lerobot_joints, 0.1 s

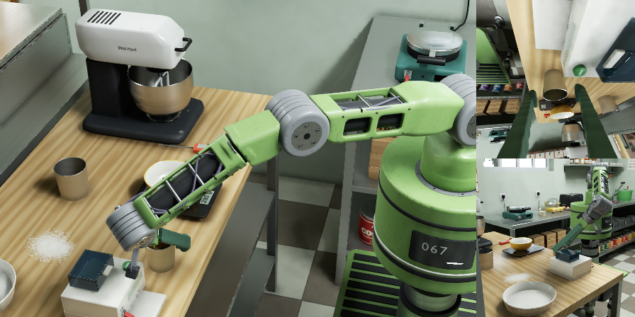R joints 53 75 44 -38 83 -53, 325 -657 88, -66 -15 -74, 22 -98 0, 108. Torso joints 121. Camera 1531 -80 1276, -78 -24 -58, -28 96 -2
{"j1.pos": 52.6, "j2.pos": 74.9, "j3.pos": 44.4, "j4.pos": -38.1, "j5.pos": 83.3, "j6.pos": -53.1, "grip.pos": 77, "t1.pos": 121.3}

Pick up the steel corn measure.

{"j1.pos": 54.5, "j2.pos": 75.3, "j3.pos": 48.2, "j4.pos": -39.2, "j5.pos": 78.8, "j6.pos": -51.7, "grip.pos": 75, "t1.pos": 121.3}
